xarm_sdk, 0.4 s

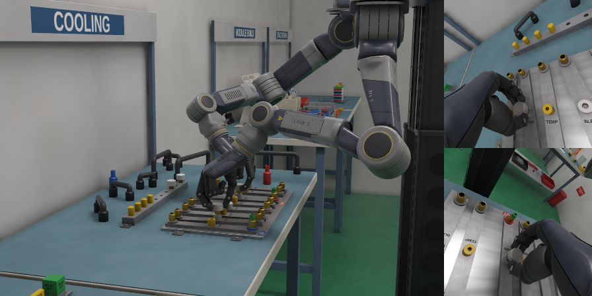R 397 -7 53, 0 0 -100, -85 53 0, 19, tips 15 30 124, 24 64 125, 6 64 125, -9 41 64, -21 39 58. L 445 195 55, 0 0 -100, -98 -18 0, 20, tips 15 -29 124, 23 -63 126, 6 -65 125, -10 -40 65, -21 -39 59. Base. Camera 379 1584 440, 4 -98 -18, -100 -4 0
right.set_servo_cartesian([396.7, -7.0, 52.9, 179.9, 0.0, -121.8])
right.set_gripper_position(172)
right.move_thumb(15.1, 29.8, 123.5)
right.move_index(23.6, 64.3, 125.0)
right.move_middle(6.1, 64.1, 124.8)
right.move_ring(-9.5, 40.6, 63.8)
right.move_little(-21.0, 39.0, 58.1)
left.set_servo_cartesian([444.9, 195.0, 55.3, -179.8, 0.1, -79.8])
left.set_gripper_position(177)
left.move_thumb(15.3, -28.7, 123.9)
left.move_index(23.5, -62.6, 125.5)
left.move_middle(6.3, -64.8, 125.3)
left.move_ring(-9.8, -40.3, 65.3)
left.move_little(-21.3, -38.9, 59.3)
base.move(0.0, 0.0, 0.0)

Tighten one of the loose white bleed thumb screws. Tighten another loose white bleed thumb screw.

right.set_servo_cartesian([396.5, -6.9, 53.0, 179.8, -0.1, -132.1])
right.set_gripper_position(32)
right.move_thumb(18.2, 58.7, 112.4)
right.move_index(21.8, 48.1, 119.9)
right.move_middle(5.9, 48.0, 118.7)
right.move_ring(-10.0, 40.5, 59.4)
right.move_little(-20.2, 39.0, 54.3)
left.set_servo_cartesian([444.7, 194.9, 54.8, -179.9, 0.1, -90.3])
left.set_gripper_position(23)
left.move_thumb(18.2, -60.2, 111.7)
left.move_index(20.9, -45.8, 119.1)
left.move_middle(5.6, -48.5, 117.8)
left.move_ring(-9.7, -39.9, 60.1)
left.move_little(-20.1, -39.4, 55.0)
base.move(0.1, 0.0, 0.0)
